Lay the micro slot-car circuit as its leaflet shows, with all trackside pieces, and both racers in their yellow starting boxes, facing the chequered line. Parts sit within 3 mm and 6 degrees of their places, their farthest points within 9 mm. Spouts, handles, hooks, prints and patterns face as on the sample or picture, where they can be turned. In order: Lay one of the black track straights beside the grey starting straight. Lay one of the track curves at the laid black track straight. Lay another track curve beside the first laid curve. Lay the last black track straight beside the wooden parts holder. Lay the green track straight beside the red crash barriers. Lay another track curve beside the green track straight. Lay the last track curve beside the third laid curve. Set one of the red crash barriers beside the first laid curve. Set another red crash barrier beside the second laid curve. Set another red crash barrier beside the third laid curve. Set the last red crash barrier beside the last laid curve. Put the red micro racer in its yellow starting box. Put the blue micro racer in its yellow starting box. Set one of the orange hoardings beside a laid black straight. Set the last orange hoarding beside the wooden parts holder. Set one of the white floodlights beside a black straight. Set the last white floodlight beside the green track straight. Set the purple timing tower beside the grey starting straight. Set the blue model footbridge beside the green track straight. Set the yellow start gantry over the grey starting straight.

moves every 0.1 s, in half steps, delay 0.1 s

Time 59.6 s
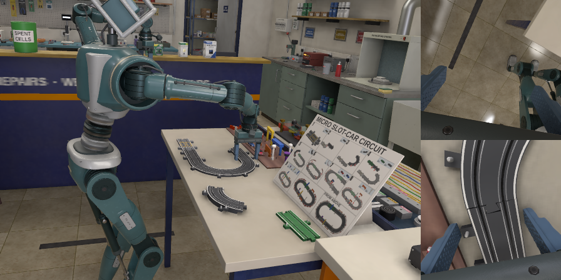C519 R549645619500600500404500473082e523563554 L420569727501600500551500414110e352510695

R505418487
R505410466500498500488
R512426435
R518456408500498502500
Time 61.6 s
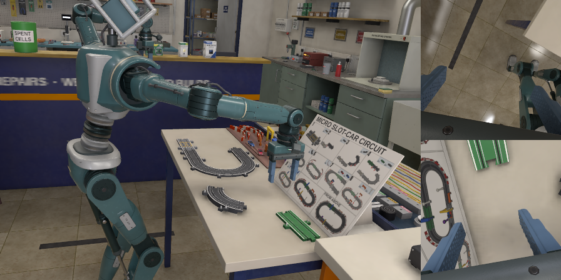C519 R568626517500600500406500465071e499557490 L420569727501600500551500414110e352511695

R515542413
R511562439500498500500
R507560469
R503544488
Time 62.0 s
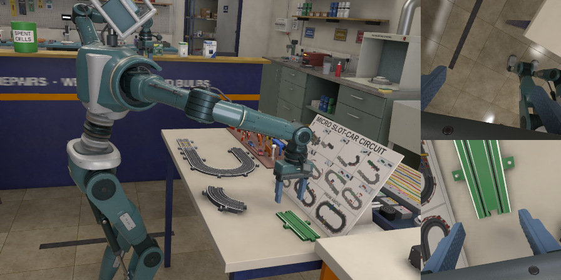C519 R571636503500600500407500464071e500559491 L420569727501600500551500414110e352511695

R500524498
hold
hold
hold
R498512500
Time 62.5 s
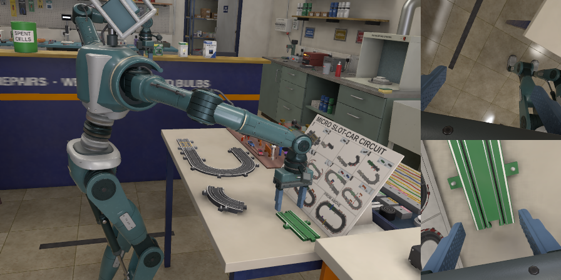C519 R571639503500600500407500464071e501560492 L420569727501600500551500414110e352511695

R496522499
R496526499
R498522500
R500520500e510498508
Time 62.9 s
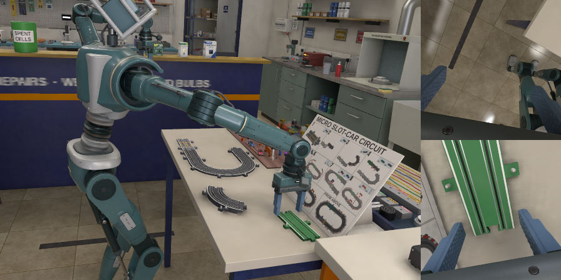C519 R570644503500600500407500464071e501561492 L420569727501600500551500414110e352511695

R500516500
R500508500
R500504500
hold
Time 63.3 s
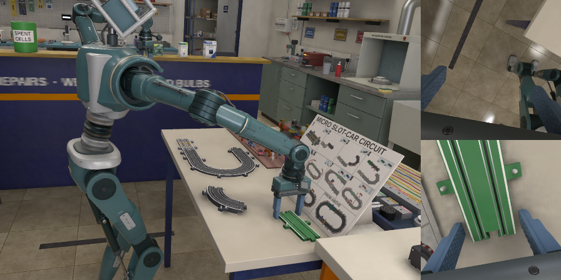C519 R570646503500600500407500464071e502561493 L420569727501600500551500414110e352510695

R500500500500500500476
hold
hold
hold
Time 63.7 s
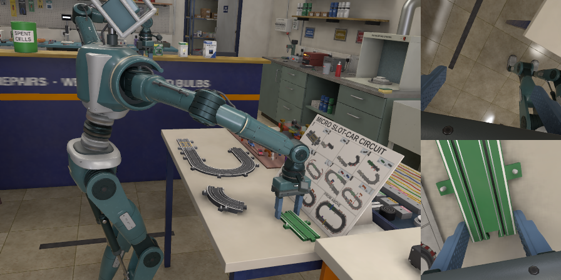C519 R570646503500600500407500464057e502561493 L420569727501600500551500414110e352510695

hold
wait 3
R500478500
R497456505500498500500
R479446522500488500500
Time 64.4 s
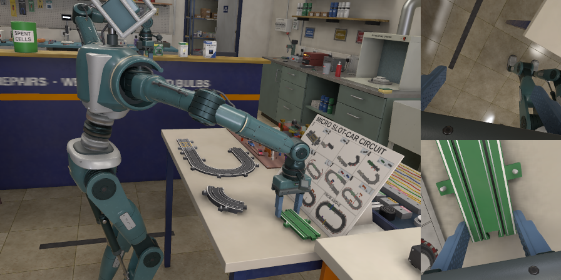C519 R570642503500600500407500463057e501560492 L420569727501600500551500414110e352510695

R459452538500476500500
R448468548500468500500
R446486551500464500500
R446496551500462500500
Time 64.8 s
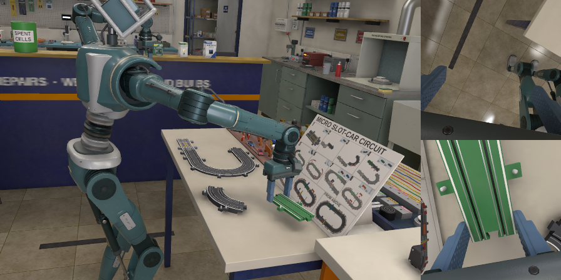C519 R560635512501600500417500445057e493559485 L420569727501600500551500414110e352510695

R448498552500462502500
R448500552500462502500
R449500554502460500500
R449500554502462500500
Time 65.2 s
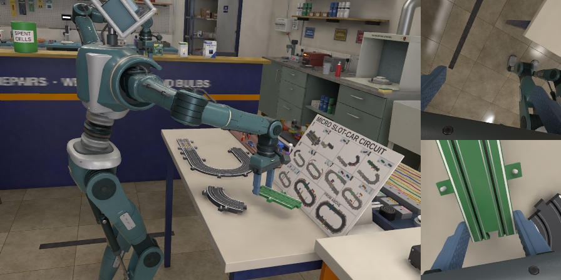C519 R549635523501600500436500423057e490559482 L420569727500600500551500414110e352510695

R451500557500462500500
R452502559500462502500
R456502560500462502500
R459500563500462500500
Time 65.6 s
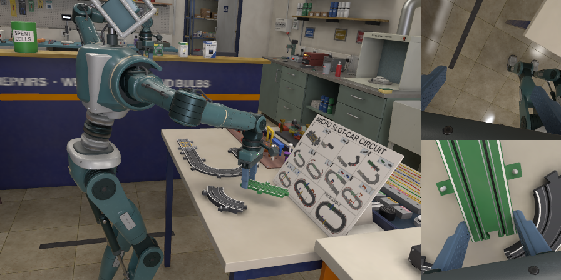C519 R539635536500600499460499409057e490559483 L420569727501600500551500414110e352510695

R461500563500462500500
R463500566502462500500
R465500566502462500500
R467498566500462500500e534494530 Le500500498
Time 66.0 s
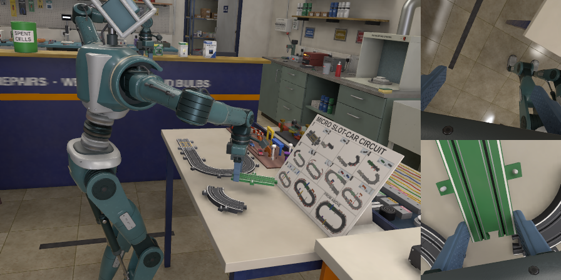C519 R531635549500600500487500401057e495559487 L420569727501600500551500414110e352510695

R469500567500462500500e540492533
R474498570500462500500e542492542
R474500570500462502500e545494547
R478500571502462500500e544492553
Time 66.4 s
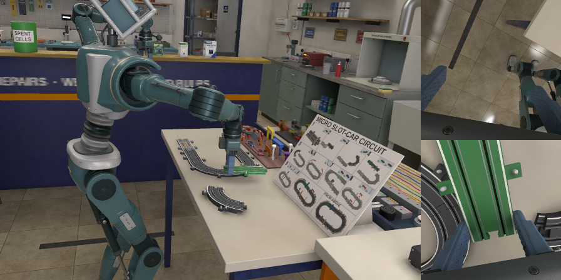C519 R525635564500600499515499401057e505558496 L420569727501600500551500414110e352510695

R480500571502462500500
R484500572500462500500
R486500573500462500500
R490500574502462500500
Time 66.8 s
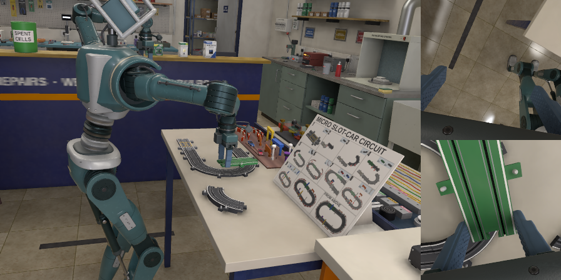C519 R522635579500600499542499409057e514557509 L420569727501600500551500414110e352510695

R494500574502462500500
R496500575500462500500
R498500575500462498500
R500500574502462498500e521496572
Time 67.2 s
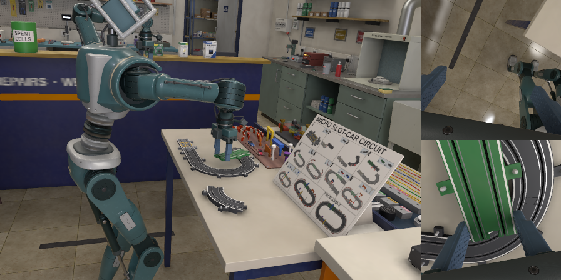C519 R521635595500600500566499424057e520557524 L420569727501600500551500414110e352510695

R504500573502462500500
R508498574500462500500
R508500574500462500500
R510500574502462500500
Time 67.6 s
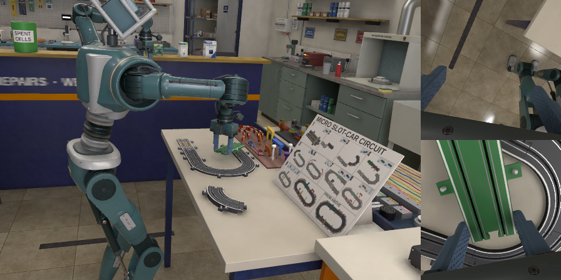C519 R522635611500600500584500446057e523557540 L420569727501600500551500414110e352510695

R513500572502462498500
R515500573502462498500
R517500573500462500500
R519500572500462500500
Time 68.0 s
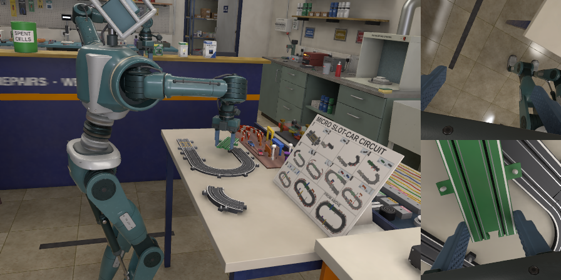C519 R525635626500600500596500471057e523559554 L420569727501600500551500414110e352510695

R521500570502462498500
R523500571502462498500
R525500571500462500500
R525500571500462500500
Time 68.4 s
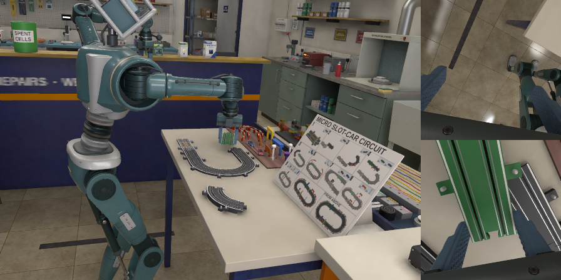C519 R530635641500600500600500499057e520561569 L420569727501600500551500414110e352510695

R526506569502462498500
R526516567502466498500
R525526563500472498500
R515532544500482498500
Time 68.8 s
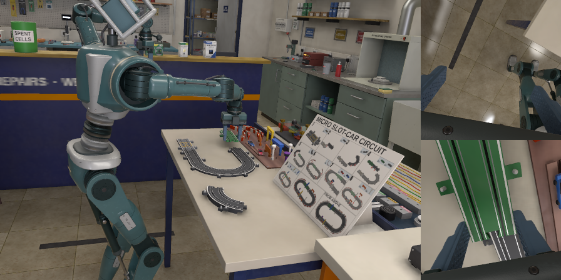C519 R535638655499600500597501523057e513567586 L420569727501600500551500414110e352510695

R507530522500490498500
R505520507
hold
hold
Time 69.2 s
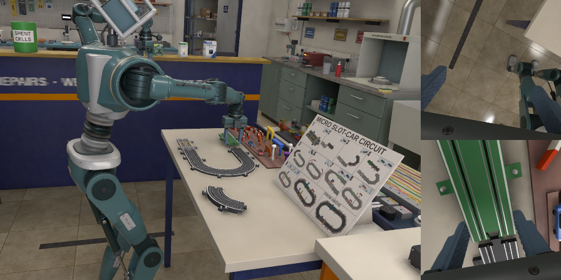C519 R536643658500600500596500527057e509570590 L420569727501600500551500414110e352510695

hold
R504500491
R506502481
R507502477
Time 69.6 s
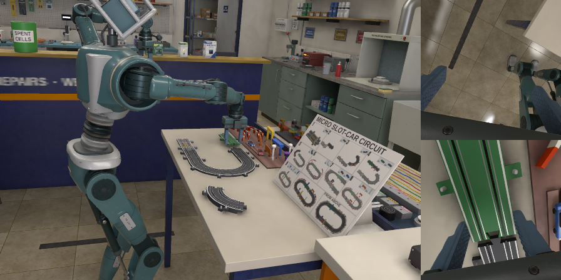C519 R536643656500600500596500527057e511570588 L420569727501600500551500414110e352510695

R507502479
R505502485
R504502491
R501506496
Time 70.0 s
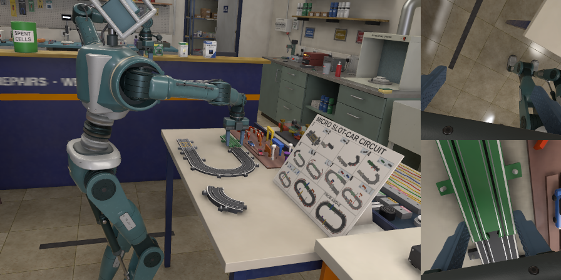C519 R538643653500600500596500527057e513569585 L420569727501600500551500414110e352510695

R500510498
R500514500
R500514500
R500516500
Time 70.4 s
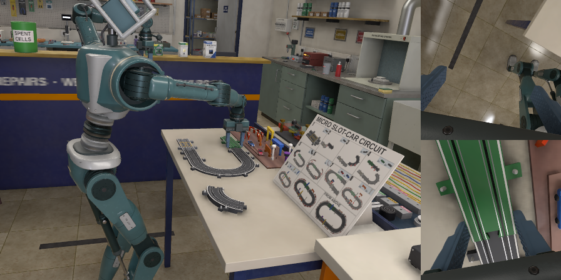C519 R538645653500600500596500527057e512570585 L420569727501600500551500414110e352510695

R500518500
R498522500
R498522500502500502500
R498522498
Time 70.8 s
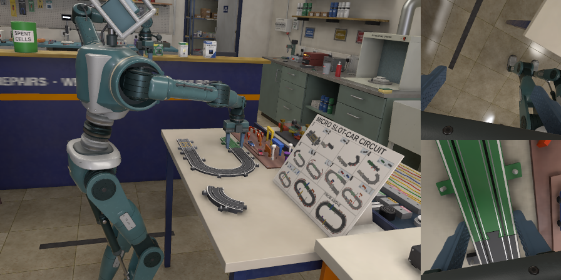C519 R538646653500600500596499527057e512571585 L420569727501600500551500414110e352510695

R498520498
R498514498
R498508498
R498504498
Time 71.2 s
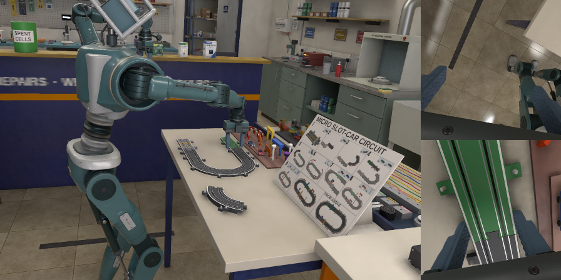C519 R538646653500600501596499527057e512571585 L420569727501600500551500414110e352510695

R498502498
hold
hold
R500500500
hold
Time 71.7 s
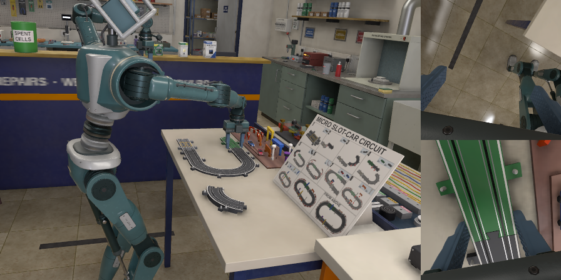C519 R538646653500600501596500527057e512571585 L420569727501600500551500414110e352510695

R500502500500500500510
hold
hold
R500500500
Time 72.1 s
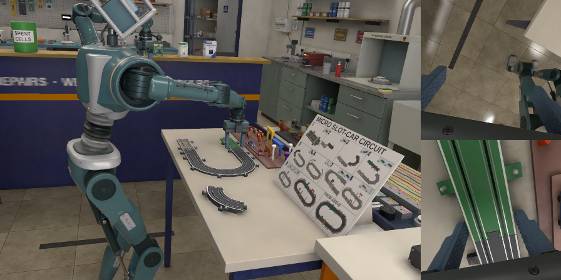C519 R538646653500600501596500527067e512571585 L420569727501600500551500414110e352510695

R500496500
R500476500
R499450496500502500500
R497426477500504500500
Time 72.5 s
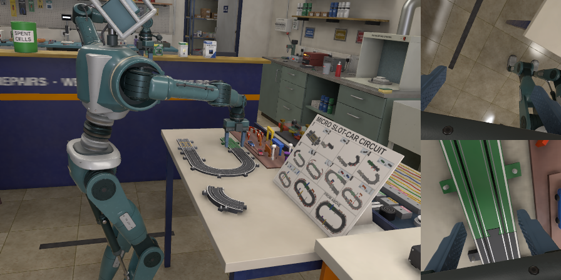C519 R538641652500600501596500527067e514568583 L420569727501600500551500414110e352510695

R492418453500506500500
R486436423500508500500e540444411
R480462403500508500500
R477482390500508502500
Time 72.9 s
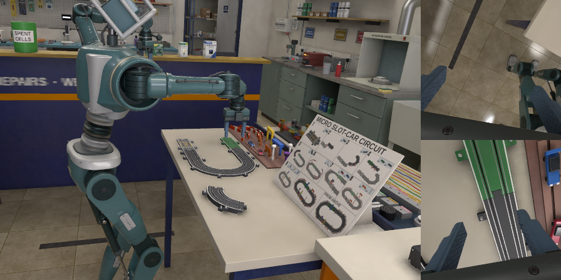C519 R535628638501600501598499522067e521557565 L420569727501600500551500414110e352511695

R478488389500508502500
R478492389498508502500
R476494388498508502500
R476494386500508502500
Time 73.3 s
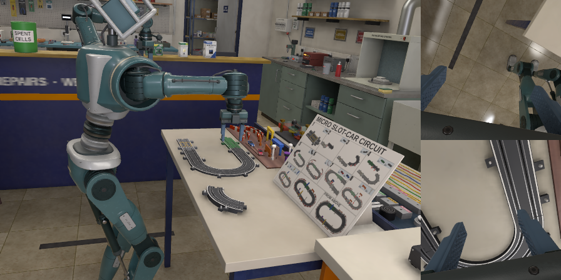C519 R530626615500600501599500516067e523554542 L420569727501600500551500414110e352511695

R478494387500508500500
R478494387498508502500
R478494389498508502500
R478492389500510502500
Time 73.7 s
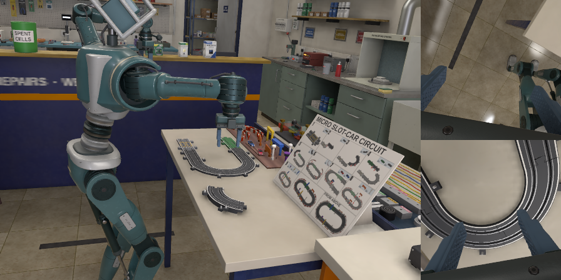C519 R525624592500600501599500511067e518553518 L420569727501600500551500414110e352511695

R478494389500510500500
R478494389498508500500
R478492389498508500500
R478492389498508502500
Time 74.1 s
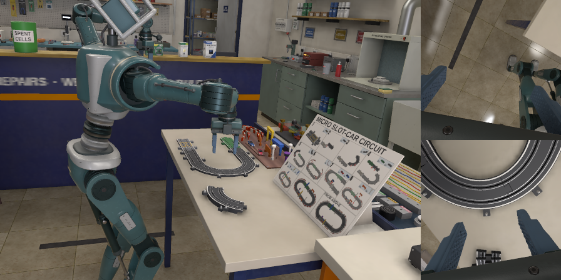C519 R520623568501600501600499504067e504556495 L420569727501600500551500414110e352511695

R477492390500508502500
R479492391500508500500
R480492389498508500500
R478492389498508500500e378530442
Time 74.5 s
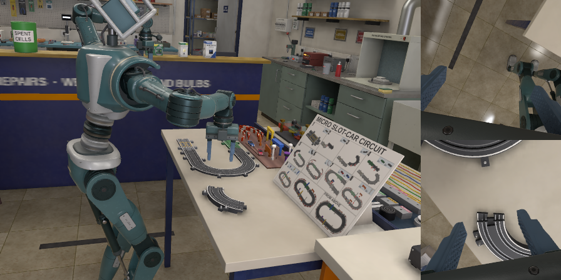C519 R516621545500600501600500498067e481561477 L420569727501600500551500414110e352511695

R478492389498508502500e380532457
R477494390498508502500e380530467
R480494389498510500500e385524481
R480494389500510500500e392518490
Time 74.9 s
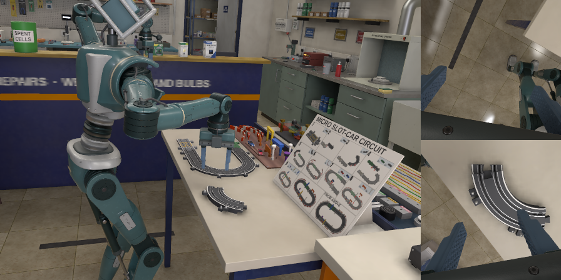C519 R511620521500600501600500492067e455567470 L420569727501600500551500414110e352510695

R479496391500508502500e404514497
R479508399498506502500
R482522414498506500500
R490530444
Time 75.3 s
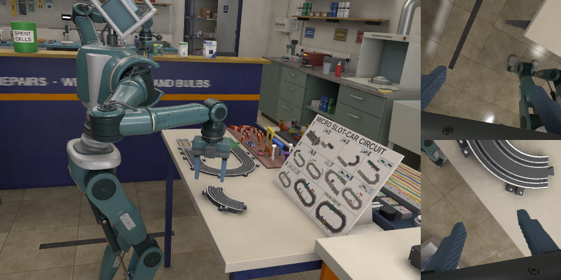C519 R506621500500600501599500487067e437569470 L420569727501600500551500414110e352510695

R495532474
R500522492
hold
hold
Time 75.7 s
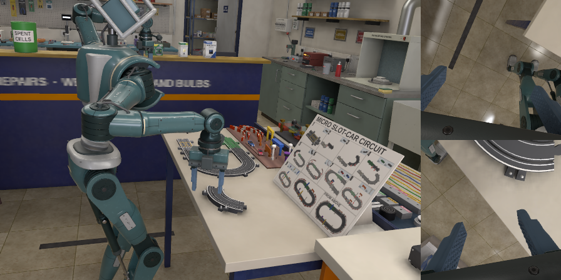C519 R506626497500600501599500487067e435569470 L420569727501600500551500414110e352510695

hold
B501501501
B503505503
B506512507
B509518510
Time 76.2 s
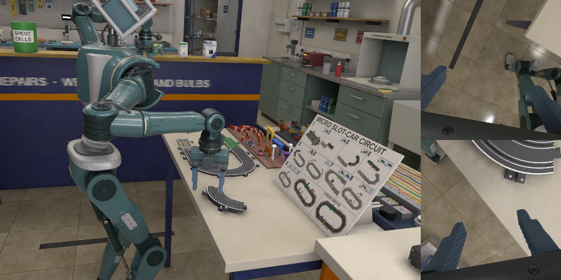C519 R507626500500600501599500487067e436568473 L419569729500600501552500415110e351510697

B512524514
B515529516
B517532518
B518535520
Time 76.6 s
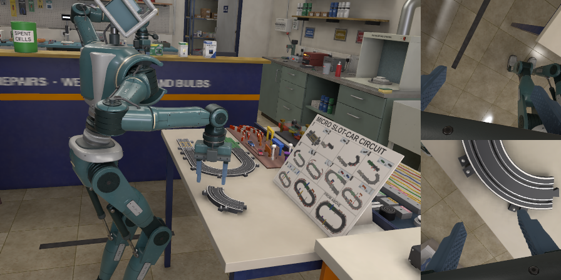C519 R510626518500600501600500492067e441568488 L411569743501600500556500417110e345510707

B519536521
B519537521
B518536520
B517534520
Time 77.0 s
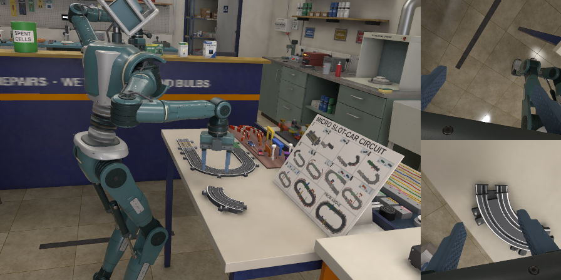C519 R513626542500600501600500498067e446568507 L401569761501600500561500421110e337510721

B516530518
B514526515
B511522512
B508516509
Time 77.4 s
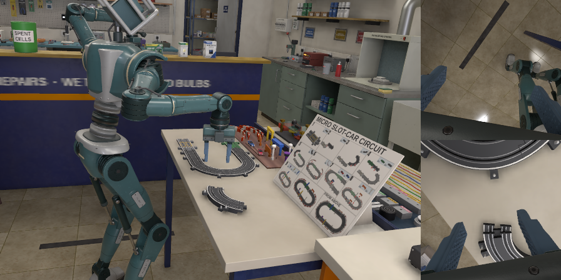C519 R514626560500600501600500503067e449568522 L392569773501600500564500423110e330510730

B505510506
hold
hold
hold
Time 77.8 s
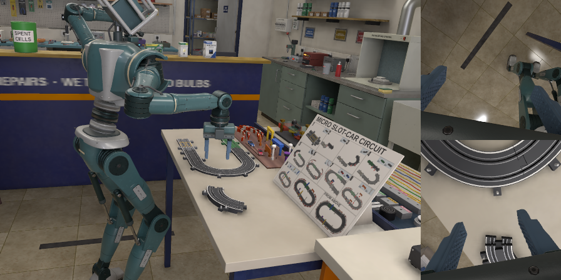C519 R514626564500600501600500504067e449568525 L390569776501600500565500424110e329510732

hold
hold
R499484487500498500516
R497470466
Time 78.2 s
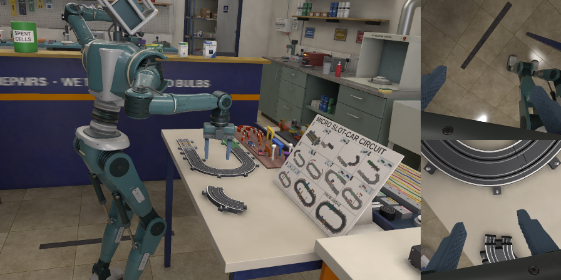C519 R514625563500600501600500504069e449568525 L390569776500600500565500424110e329510732

R493476432500494500500
R492494404498490499500e452500502
R492512388498488499500e457504504
R493526391499488502500e464504503
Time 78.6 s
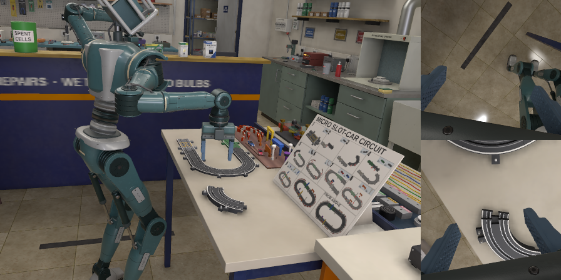C519 R513623545500600501599500510083e440568525 L390569776501600500565500424110e329510732

R493548413499488502500e480504502
R495566439498488499500e492512503
R497562466498492499500
R499546487498496499500e504500500
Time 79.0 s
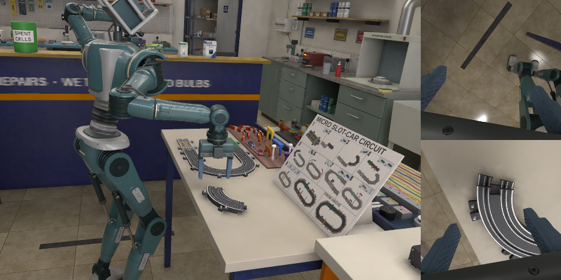C519 R511634531500600500598500518083e437570526 L390569776501600500565500424110e329510732

R501522498e507494499
hold
R500500500
hold
R500502500
R502514501e505490498
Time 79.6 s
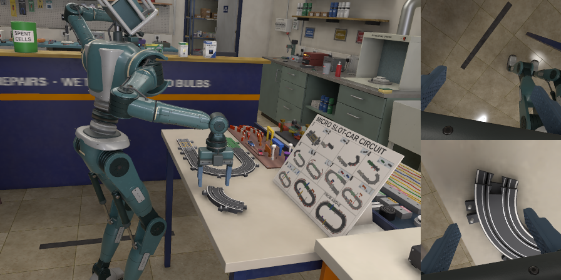C519 R512637530500600500598500518083e438569526 L390569776501600500565500424110e329510732

R503526499e517480496
R503528499e517480496
R501524498e514482497
R500520500e512488498
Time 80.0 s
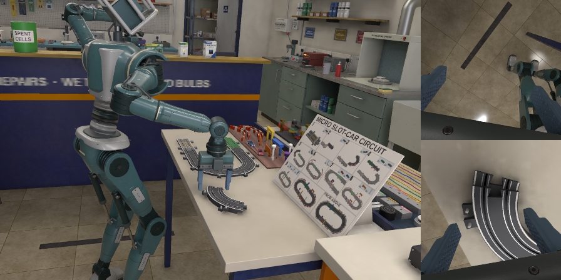C519 R512642530500600500598500518083e440565525 L390569776500600500565500424110e329510732

R500516500e512488498
R500510500
hold
hold
